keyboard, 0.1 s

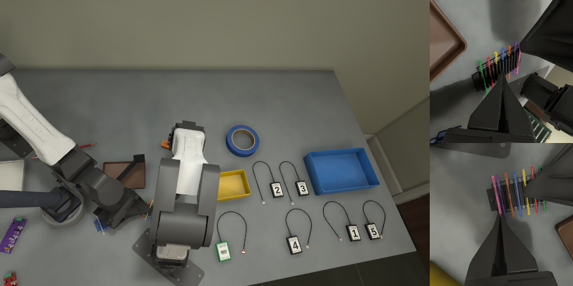R 11 777 208, -14 96 -23, -96 -8 26, 1. L -38 782 192, 60 72 -35, 60 -69 -41, 0. Camera 1578, 17 87 47, 98 -19 0

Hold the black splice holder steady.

R> x1
